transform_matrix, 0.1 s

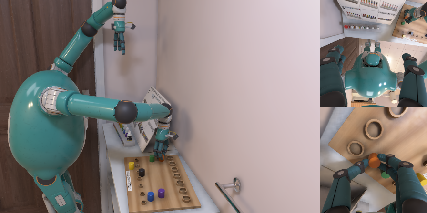R 479 -291 42, -5 -3 -100, -76 -64 6, 16, tips 0 -17 145, 12 16 146, -12 16 146. L 340 -4 528, 0 0 -100, 0 -100 0, 126, tips 0 75 145, 12 -74 147, -12 -74 147. Base. Camera 30 -1487 723, 32 89 -32, 94 -33 3
right matrix: 0.645 -0.763 -0.050 0.479 -0.764 -0.644 -0.035 -0.291 -0.006 0.061 -0.998 0.042; gripper: 0.016; thumb: 0.000 -0.017 0.145; index: 0.012 0.016 0.146; middle: -0.012 0.016 0.146
left matrix: 1.000 -0.001 0.003 0.340 -0.001 -1.000 0.000 -0.004 0.003 0.000 -1.000 0.528; gripper: 0.126; thumb: 0.000 0.075 0.145; index: 0.012 -0.074 0.147; middle: -0.012 -0.074 0.147
base: 0.000 0.000 0.000

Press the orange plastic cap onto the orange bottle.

right gripper: 0.002; thumb: 0.000 0.005 0.134; index: 0.012 -0.001 0.139; middle: -0.012 0.001 0.140
